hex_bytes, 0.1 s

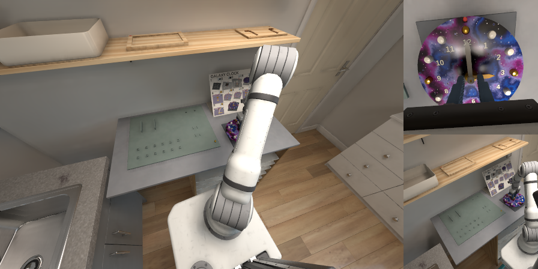R 271 641 606, 1 100 1, 96 -1 28, 24. Base. Head -21 50. Camera 705, 0 76 65, 100 0 0

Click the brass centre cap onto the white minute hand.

7F47BB79E800800800C8C800800800800800
